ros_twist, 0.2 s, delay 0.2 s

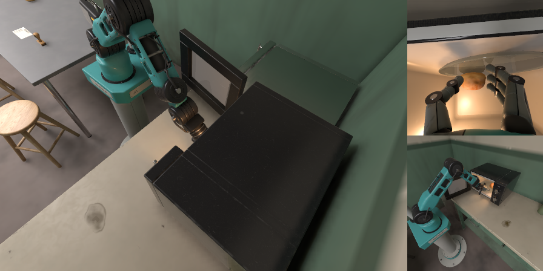R 704 -74 959, 79 0 -61, 1 100 1, 39, tips 0 -28 122, 19 24 123, 0 26 123, -19 27 123. Camera 815 -366 1613, -30 43 -85, 77 64 5

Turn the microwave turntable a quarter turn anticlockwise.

twist: {linear: {x: 0.011, y: -0.028, z: -0.005}, angular: {x: 0.01, y: 0.02, z: -0.01}}
gripper: {position: 0.040}
thumb: {thumb_x: 0.000, thumb_y: 0.000, thumb_z: 0.000}
index: {index_x: 0.000, index_y: 0.006, index_z: -0.006}
middle: {middle_x: 0.000, middle_y: 0.000, middle_z: 0.000}
ring: {ring_x: 0.000, ring_y: 0.000, ring_z: 0.000}
